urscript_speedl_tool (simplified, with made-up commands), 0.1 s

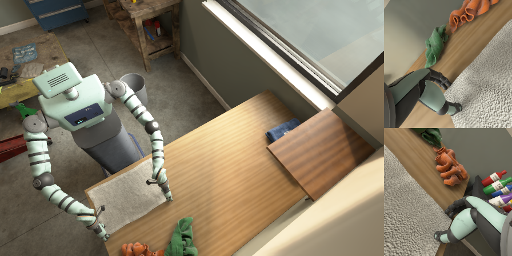R -458 1325 45, -3 100 5, 52 6 -85, 44, tips 12 11 104, 18 67 105, 3 68 105. L -122 1324 249, -3 100 5, -52 -6 85, 44, tips 13 -11 104, 18 -67 105, 3 -68 105. Base. Camera 1342, 2 88 48, 100 -3 0

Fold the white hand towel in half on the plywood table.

right: speedl(in_tool([0.021, 0.006, -0.001, 0.00, 0.00, 0.00]), a=5)
right: rq_move(116)
right: set_thumb([0.000, 0.000, 0.000])
right: set_index([0.000, 0.000, 0.000])
right: set_middle([0.000, 0.000, 0.000])
left: speedl(in_tool([0.000, 0.000, 0.000, 0.00, 0.00, 0.00]), a=5)
left: rq_move(116)
left: set_thumb([0.000, 0.000, 0.000])
left: set_index([0.000, 0.000, 0.000])
left: set_middle([0.000, 0.000, 0.000])
set_base([0.000, 0.000, 0.00])
